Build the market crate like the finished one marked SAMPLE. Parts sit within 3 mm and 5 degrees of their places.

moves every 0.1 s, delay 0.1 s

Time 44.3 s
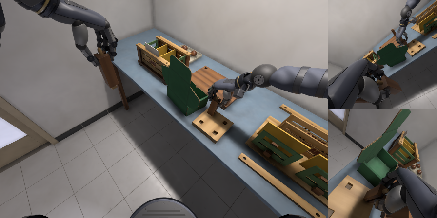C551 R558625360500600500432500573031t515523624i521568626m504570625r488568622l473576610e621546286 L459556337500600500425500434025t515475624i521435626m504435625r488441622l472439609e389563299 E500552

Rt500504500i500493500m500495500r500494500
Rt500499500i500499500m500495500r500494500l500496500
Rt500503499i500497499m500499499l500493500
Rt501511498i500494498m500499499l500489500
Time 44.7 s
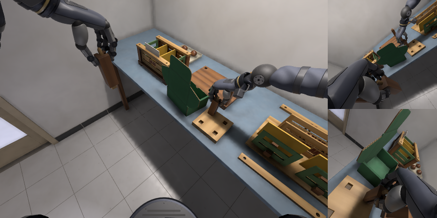C551 R558625360500600500432500573028t515522625i521565626m504565626r488561622l472571610e621546286 L459556337500600500425500434025t515475624i521435626m504435625r488441622l472439609e389563299 E500552

Rt501518496i500491498m500498499
R500498500t501519495i499490497m500496499
R500490500i499488496m500494498r500499500l500498500
R500479500l500498500
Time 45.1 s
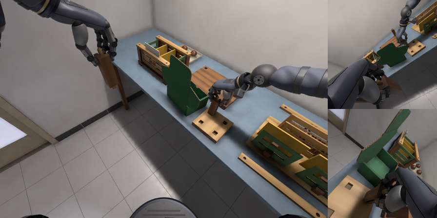C551 R558624360500600499432500573024t515526624i521565626m504566625r488559622l472561610e622546286 L459556337500600500425500434025t515475624i521435626m504435625r488441622l472439609e389563299 E500552

R500467500500502500500
R499456502500505500500
R497448508500512500500e498476497
R495442513500521500500e492468501
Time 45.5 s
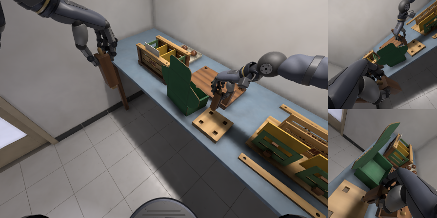C551 R557609361499600500437500577024t515526624i521565626m503565625r488559622l472560610e622539283 L459556337500600500425500434025t515475624i521435626m504435625r488441622l472439609e388563299 E500552

R493442516500528499500
R493446517500530499500
R494452517500529500500 Lt502483495i499510497
R495460515500526500500e479473511
